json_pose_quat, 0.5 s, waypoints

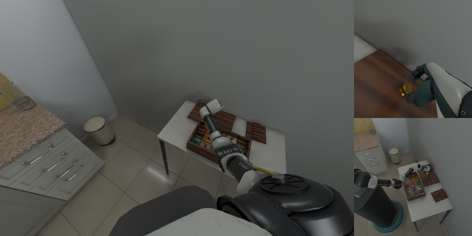R 575 -514 63, 11 -14 -98, 63 -75 18, 39, tips 14 20 124, 24 74 125, 7 74 125, -10 40 66, -22 39 60. Base. Camera 67 -33 699, 63 -23 -74, -35 -94 0
{"arm": {"position": [0.575, -0.514, 0.063], "rotation": [0.086, 0.936, 0.341, 0.029], "gripper": 0.039, "thumb": [0.014, 0.020, 0.124], "index": [0.024, 0.074, 0.125], "middle": [0.007, 0.074, 0.125], "ring": [-0.010, 0.040, 0.066], "little": [-0.022, 0.039, 0.060]}, "base": [0.000, 0.000, 0.000]}

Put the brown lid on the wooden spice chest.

{"arm": {"position": [0.574, -0.514, 0.041], "rotation": [0.086, 0.935, 0.342, 0.028], "thumb": [0.015, 0.020, 0.124], "index": [0.024, 0.073, 0.125], "little": [-0.021, 0.039, 0.059]}}
